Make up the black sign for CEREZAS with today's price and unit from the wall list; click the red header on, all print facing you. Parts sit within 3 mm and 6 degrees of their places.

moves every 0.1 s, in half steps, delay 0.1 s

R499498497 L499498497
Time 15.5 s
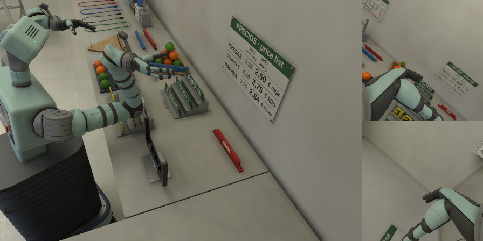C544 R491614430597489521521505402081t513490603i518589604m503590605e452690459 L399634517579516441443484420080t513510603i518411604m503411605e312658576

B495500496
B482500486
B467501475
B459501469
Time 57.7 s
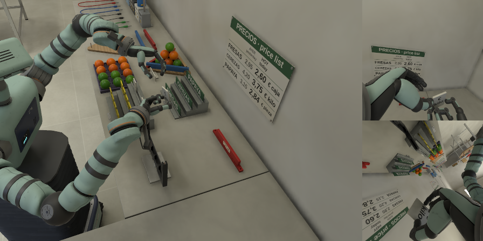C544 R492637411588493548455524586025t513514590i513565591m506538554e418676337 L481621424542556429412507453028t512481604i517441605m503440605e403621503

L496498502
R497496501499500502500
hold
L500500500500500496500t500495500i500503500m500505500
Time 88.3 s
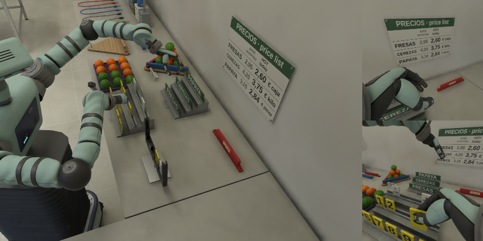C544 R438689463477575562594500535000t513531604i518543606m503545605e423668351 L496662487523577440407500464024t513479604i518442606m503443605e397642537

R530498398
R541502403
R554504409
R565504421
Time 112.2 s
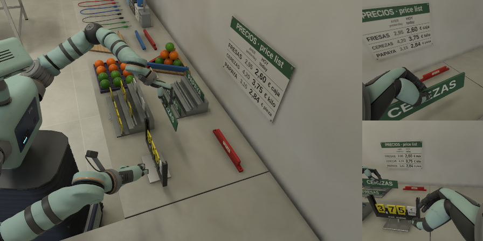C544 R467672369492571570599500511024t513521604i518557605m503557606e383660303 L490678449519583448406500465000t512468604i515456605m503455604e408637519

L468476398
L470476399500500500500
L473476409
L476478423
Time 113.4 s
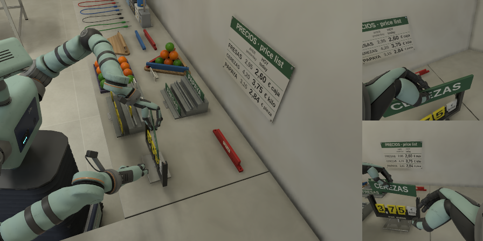C544 R467672369492571570599500511024t513521604i518557605m503557606e383660303 L480670412519584448406499465000t512468604i519456605m503454605e412630492

L497496505i499511495
L498496506i499513494
hold
hold
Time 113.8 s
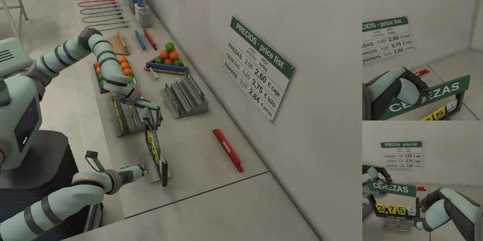C544 R467672368492571570599500511024t513521604i518557605m503557606e383660303 L480670412519584448406500465000t512468604i518456605m503454605e412630492

hold
Lt505484494i500510496
Lt506484494
Li500510495
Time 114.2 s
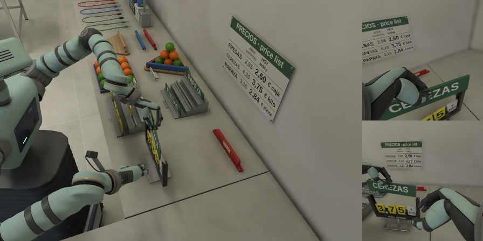C544 R467672369492571570599500511024t513521604i518557605m503557606e383660303 L480670412519584448406500465000t512468604i517456605m503455605e412630492

Li500511495
hold
Lt503485494
hold
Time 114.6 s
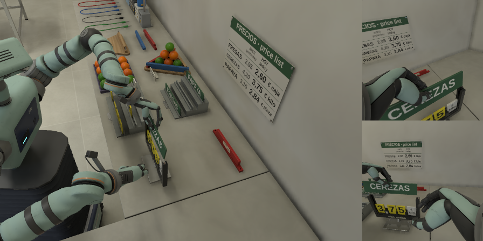C544 R467672369492571570599500511024t513521604i518557605m503557606e383660303 L480670412519584448406500465000t514467604i517455605m503456604e412630492

hold
hold
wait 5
L496498502502500497500
L495502504505502489500
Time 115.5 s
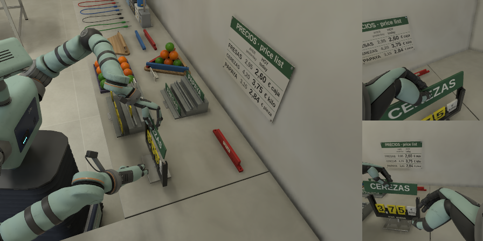C544 R467672369492571570599500511024t513521604i518557605m503557606e383660303 L480670412519584449406500465000t514468604i518455605m503456604e412630492

L495504504505504484500
L496504502506506483500
L496506502507506485500
L498508503503502492500
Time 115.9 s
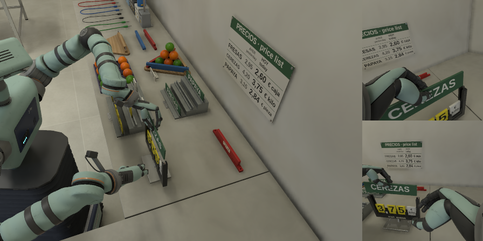C544 R467672369492571570599500511024t513521604i518557605m503557606e383660303 L480672412527583452406512468000t514468604i518455605m503456604e412630493

L498508503
L498508503
L496506502
L496506502
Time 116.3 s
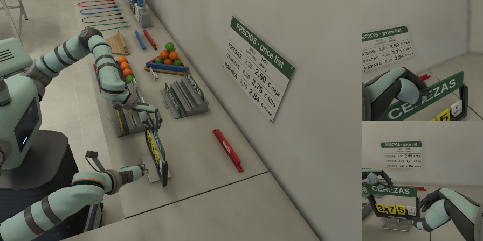C544 R467672369492571570599500511024t513521604i518557605m503557606e383660303 L480674413529583452406514469000t514468604i518455605m503456604e412630493

L497504501
L497504501
L499502502498500499500
L499502502
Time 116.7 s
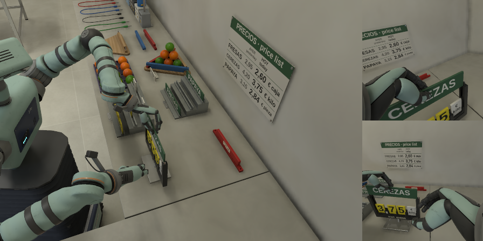C544 R467672369492571570599500511024t513521604i518557605m503557606e383660303 L480676412528583452406514469000t514468604i518455605m503456604e413631493

L497502501497500498500
L496502502
L497500505497500501500
L497502505496500500500
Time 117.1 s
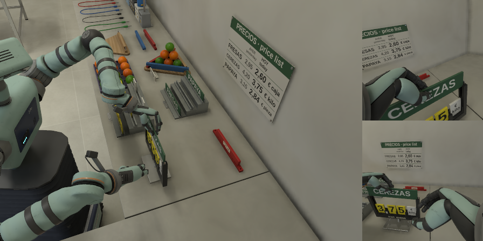C544 R467672369492571570599500511024t513521604i518557605m503557606e383660303 L480677412529582451406515468000t514468604i518455605m503456604e413632493

L497504505
L497506505
hold
hold
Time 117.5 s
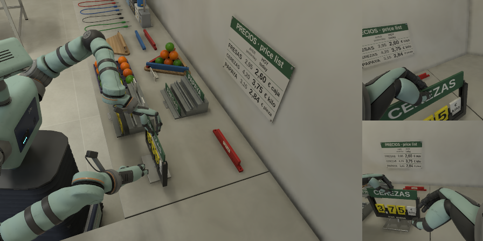C544 R467672369492571570599500511024t513521604i518557605m503557606e383660303 L480679413529581449406514468000t514468604i518455605m503456604e413633494

L497498501
hold
hold
L498506503
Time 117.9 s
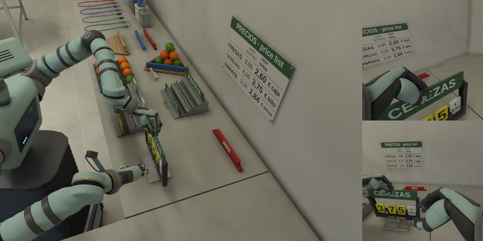C544 R467672369492571570599500511024t513521604i518557605m503557606e383660303 L480679412529581449406514468000t514468604i518455605m503456604e414633494

L496516502
L496520502
L498522503
L496522502
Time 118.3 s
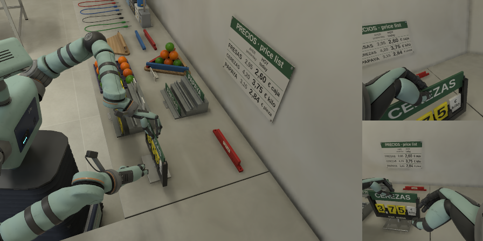C544 R467672369492571570599500511024t513521604i518557605m503557606e383660303 L480684413529581449406514468000t514468604i518455605m503456604e415635494

L497520501
L497518501
L496516502
L498508503
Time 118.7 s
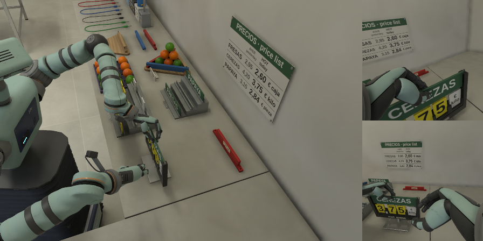C544 R467672369492571570599500511024t513521604i518557605m503557606e383660303 L480689412529581449406514468000t514467604i518455605m503456604e416638494

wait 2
Lt502488496i499509497m500504498
Lt501496499i500503499m500501499
Lt500501500i500499500m500499500
L496496502t500501500i500499500m500499500
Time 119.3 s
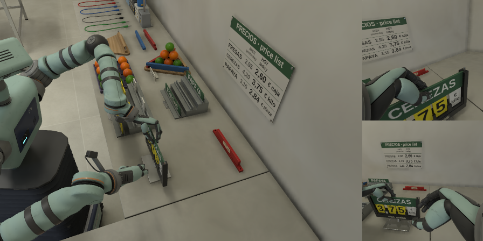C544 R467672369492571570599500511024t513521604i518557605m503557606e383660303 L480689412529581449406514468001t514468604i518454606m503455604e416638494

L497494501t500502500i500498500m500498500
Lt500502500i500498500m500498500
L498490503t500506500i500493500m500493500
L498484503t500509500i500490500m500490501
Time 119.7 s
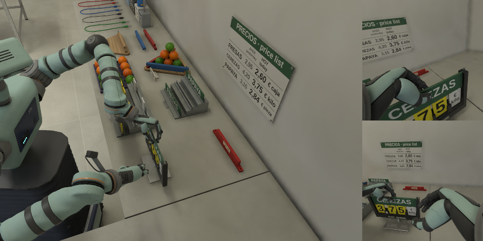C544 R467672369492571570599500511024t513521604i518557605m503557606e383660303 L480689412529581449406514468005t514471604i518452606m503453605e416638494

L496470502t499507500m500491500
L498454503t499505500m500494500
L507442507
L520440510
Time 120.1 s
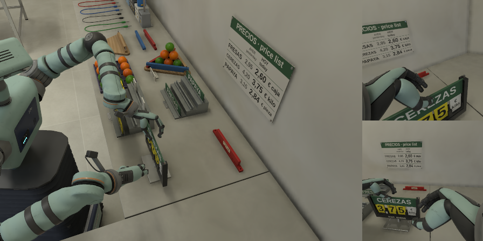C544 R467672369492571570599500511024t513521604i518557605m503557606e383660303 L480681413529581449406514468022t513478604i518443606m503443605e415635494

L544454521
L566470531
L579492537
L580510538
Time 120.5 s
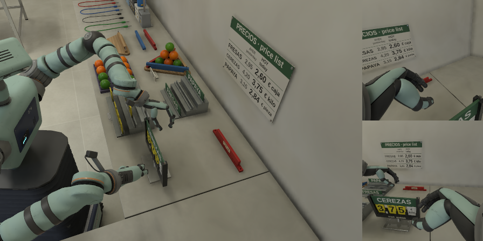C544 R467672369492571570599500511024t513521604i518557605m503557606e383660303 L494673418529581449406514468024t513479604i518442606m503443605e415636494

L571520534
L557520530
L541516522
L526510515
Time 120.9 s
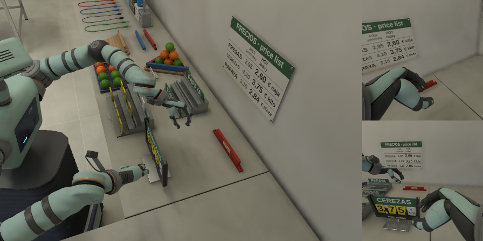C544 R467672369492571570599500511024t513521604i518557605m503557606e383660303 L507678424529581449406514468024t513479604i518442606m503443605e418643492

L511504509
hold
hold
hold
B503501500
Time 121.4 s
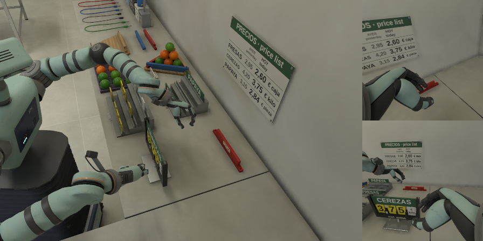C544 R467672369492571570599500511024t513521604i518557605m503557606e383660303 L510679425529581449406514468024t513479604i518442606m503443605e419645491

B512502501
L501500503 B525505501
B537507502
B545509503
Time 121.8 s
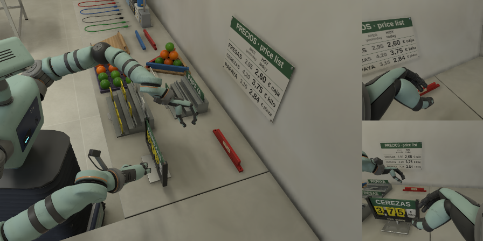C544 R470671369493571570599499511024t513521604i518557605m503557606e389660304 L513677426530581449406515468024t513479604i518442606m503443605e425646492

B550510503
B552510503
B549510503
B543509503
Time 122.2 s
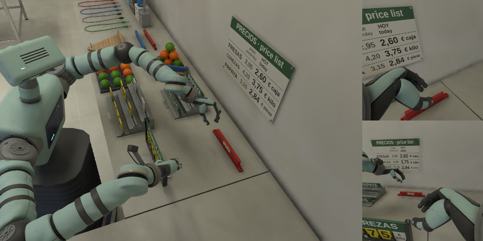C544 R498672376491571570599500512024t513521604i518557605m503557606e416660310 L540680434530581449407514467024t513479604i518442606m503443605e451645499

B534507502
B523504502
B510502501
hold
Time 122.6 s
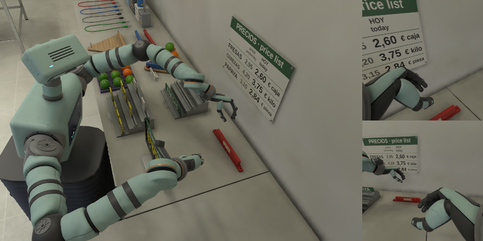C544 R511672380490571570599500513024t513521604i518557605m503557606e427660312 L553680438530581450407514466024t513479604i518442606m503443605e461645502

hold
hold
hold
hold
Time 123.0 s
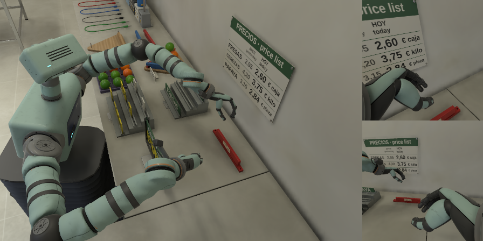C544 R509671380491571570599500513024t513521604i518557605m503557606e427660313 L551678437531581450407514467024t513479604i518442606m503443605e461645502

hold
hold
hold
hold
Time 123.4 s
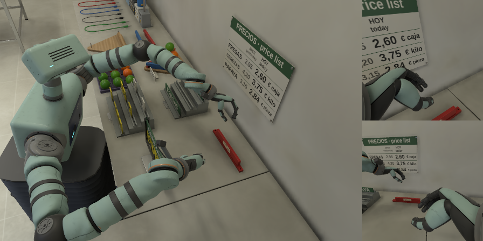C544 R510672380491571570599500513024t513521604i518557605m503557606e427660313 L552679437530581450407514467024t513479604i518442606m503443605e461645502

L497518508497500501500t500502500i500498499m500498500
L501542513495500504500t500505500i500495499m500495500
L503562521494498506500
L503576525491498506500i500497500
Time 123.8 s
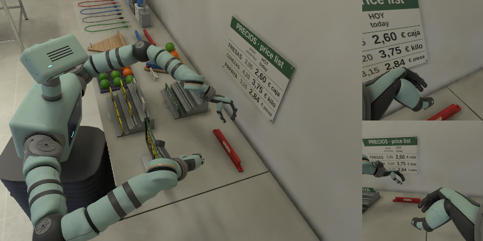C544 R510672380491571570599500513024t513521604i518557605m503557606e427660313 L552685439529580448407512466029t513481604i518440605m503440605e462650504

L503582525490498508500
L503582525490498508500
L502574523491498506500
L501562520494498506500
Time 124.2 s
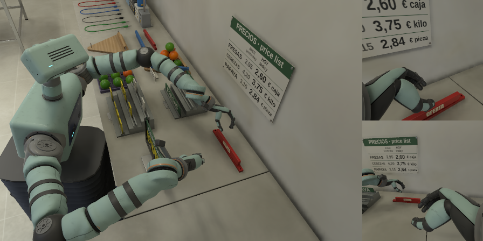C544 R510672380491571570599500513024t513521604i518557605m503557606e427660313 L554704444525578443407504464033t513484604i518438605m503438605e464660508

L500544514495498504500
L501528510
L498512506499500502500
hold
